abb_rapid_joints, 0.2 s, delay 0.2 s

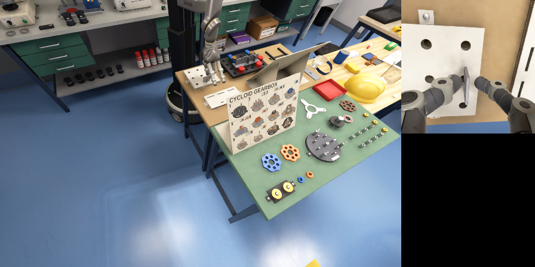R joints 33 44 -14 121 45 17 -67, 393 -326 894, 9 -5 -99, 89 -45 11, 17, tips 0 -21 175, 30 125 157, 0 19 178, -30 125 157. Torso joints 892. Base. Camera 852 -1098 1588, -29 45 -84, 81 59 4
MoveAbsJ [33.1,43.5,-13.9,121.4,44.5,17.4,-67.4], vmax, fine, tool0;
g_MoveTo 17.4;
Set_thumb [0.0,-21.2,175.5];
Set_index [30.3,125.1,156.7];
Set_middle [0.0,19.5,178.0];
Set_ring [-30.3,124.5,157.1];
Set_torso [891.6];
Set_base [0.0,0.0,0.0];

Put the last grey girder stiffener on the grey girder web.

MoveAbsJ [33.9,44.3,-13.0,121.1,45.1,16.6,-67.7], vmax, fine, tool0;
g_MoveTo 18.1;
Set_thumb [0.0,-21.6,175.6];
Set_index [30.3,124.3,157.2];
Set_middle [0.0,19.9,178.1];
Set_ring [-30.3,124.9,157.3];
Set_base [-0.1,0.0,0.0];
